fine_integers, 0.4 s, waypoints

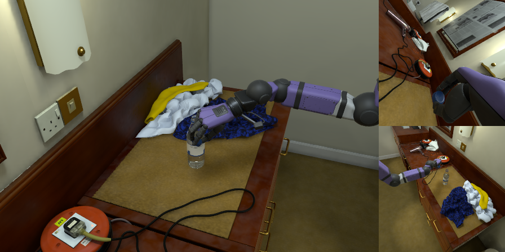R 594 -220 200, 47 -20 -86, 86 31 40, 24, tips 16 28 121, 24 66 123, 6 67 122, -8 28 65, -17 31 57. Base. Camera 798 565 823, -18 -80 -57, -97 24 -3
59445,-21977,20032,15811,20820,1812,2359,1554,2762,12139,2416,6572,12313,599,6669,12227,-777,2813,6503,-1713,3081,5677,0,0,0

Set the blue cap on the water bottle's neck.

58576,-27244,24390,15547,22017,1566,910,1744,4935,11343,2207,5304,12012,574,5586,11830,-777,2919,6280,-1677,3115,5706,1,1,0
